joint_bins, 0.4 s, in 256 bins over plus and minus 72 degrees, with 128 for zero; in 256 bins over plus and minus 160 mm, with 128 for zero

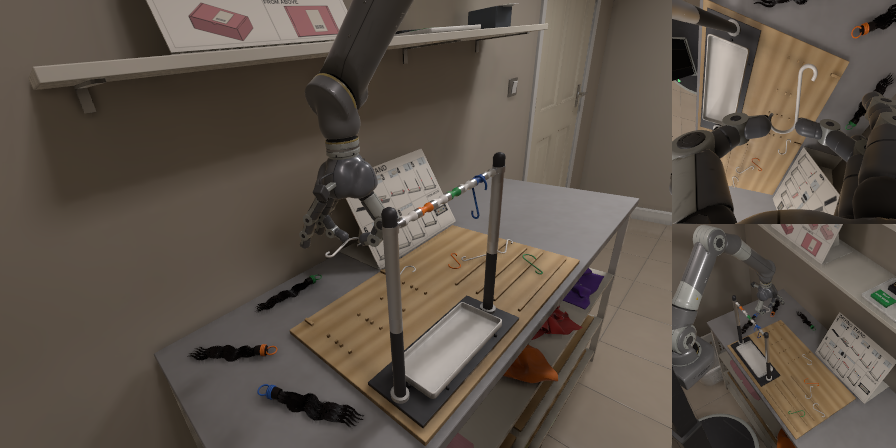R joints -10 42 -11 100 -1 47 -18, 621 9 265, -1 0 -100, 100 -3 -1, 27, tips 0 -27 158, 30 100 174, 0 23 159, -30 103 173. Torso joints 990. Base. Camera 314 541 588, 49 -76 -42, -86 -49 -12

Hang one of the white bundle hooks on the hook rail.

117 101 121 143 119 141 141 20 128 128 128 128 128 128 128 128 128 128 128 128 128 128 128 128
